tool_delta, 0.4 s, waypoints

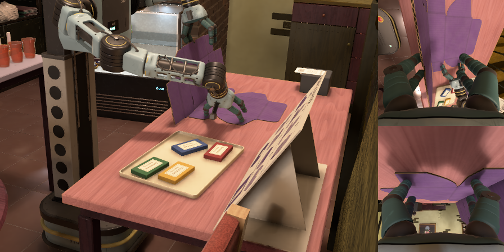R 141 559 1458, 24 74 63, -93 0 36, 109, tips 19 -62 131, 19 63 131, -19 62 131, -19 -62 131. L 60 369 1639, 32 94 -12, 88 -34 -34, 66, tips 19 41 131, 19 -41 131, -19 -41 131, -19 41 131. Base. Camera 1366, 1 39 92, 100 -3 0

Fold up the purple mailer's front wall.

R505501479500500500482t501512501i500490501m500491500r500509500 L501474503499500500490t500495500i500505500m500505500r500495500 B500500500
